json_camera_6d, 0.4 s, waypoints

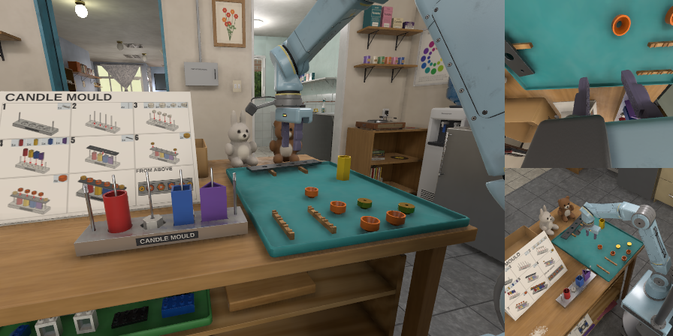R 87 -65 626, 0 97 25, 39 23 -89, 43. Base. Camera 232, -1 -97 -25
{"arm": {"position": [0.087, -0.065, 0.626], "rotation": [0.920, -0.101, 0.379, 0.392, 0.227, -0.891], "gripper": 0.043}, "base": [0.000, 0.000, 0.000]}

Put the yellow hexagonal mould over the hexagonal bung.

{"arm": {"position": [0.213, -0.069, 0.710], "rotation": [0.960, -0.076, 0.270, 0.281, 0.240, -0.929], "gripper": 0.043}, "base": [0.000, 0.000, 0.000]}
